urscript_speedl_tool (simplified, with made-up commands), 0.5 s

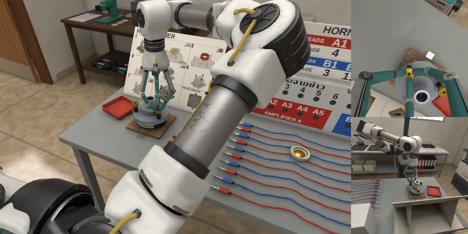R -60 449 642, 0 100 0, -90 0 43, 13, tips 0 -13 200, 11 6 200, -11 7 200. Base. Camera 1385, 0 61 79, 100 0 0

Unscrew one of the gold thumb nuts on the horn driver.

speedl(in_tool([0.000, 0.000, 0.016, 0.00, 0.00, -0.37]), a=5)
rq_move(236)
set_thumb([0.000, 0.000, 0.000])
set_index([0.000, 0.000, 0.000])
set_middle([0.000, 0.000, 0.000])
set_base([0.000, 0.000, 0.000])
